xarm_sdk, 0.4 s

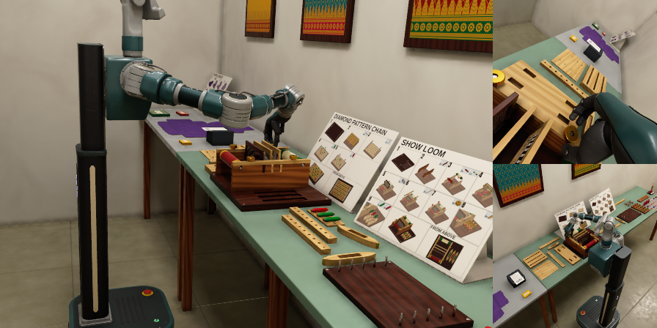R 572 -107 943, -1 0 -100, -4 100 0, 39, tips 14 20 124, 23 74 125, 5 73 125, -10 40 62, -21 39 58. Base. Camera -187 -1879 1348, 34 91 -25, 94 -33 5
arm.set_servo_cartesian([571.5, -107.4, 943.4, 179.9, -0.4, -177.4])
arm.set_gripper_position(341)
arm.move_thumb(14.3, 20.2, 124.5)
arm.move_index(23.5, 74.1, 125.1)
arm.move_middle(5.3, 73.3, 125.3)
arm.move_ring(-10.1, 40.2, 61.9)
arm.move_little(-21.4, 39.5, 57.7)
base.move(0.0, 0.0, 0.0)

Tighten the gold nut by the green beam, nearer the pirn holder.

arm.set_servo_cartesian([571.3, -137.8, 976.5, 180.1, -0.2, -172.5])
arm.set_gripper_position(335)
arm.move_thumb(14.2, 20.1, 124.7)
arm.move_index(23.5, 73.7, 125.0)
arm.move_middle(5.5, 73.4, 125.1)
arm.move_ring(-10.1, 40.1, 64.6)
arm.move_little(-21.5, 38.7, 59.1)
base.move(-0.1, 0.1, 0.0)
